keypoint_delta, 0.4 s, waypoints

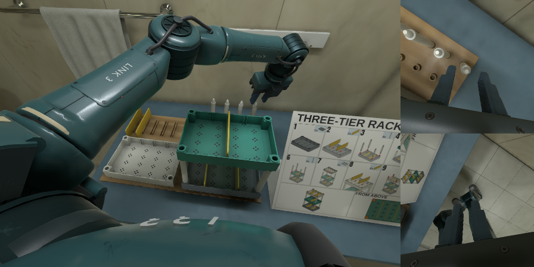R 390 299 51, 0 100 1, 58 1 -81, 14. L 207 373 514, -7 94 34, 98 0 21, 34. Base. Head 29 47. Camera 553, 0 73 68, 100 0 0

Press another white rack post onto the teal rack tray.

R500500500 L498507503492500499508500503 B500500500 E500500
